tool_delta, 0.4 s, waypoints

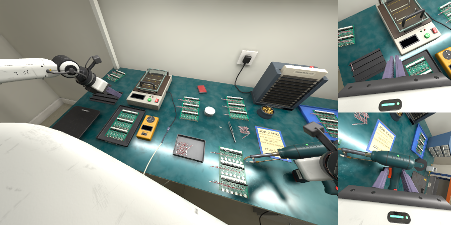R 464 399 123, 59 76 27, 80 -60 -4, 46. L -276 440 495, 28 86 42, 83 0 -56, 7. Base. Head 27 50. Camera 519, 0 76 64, 100 0 0

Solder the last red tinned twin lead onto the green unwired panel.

R500500499500500500497 L491350496518507473502 B500500500 E499500
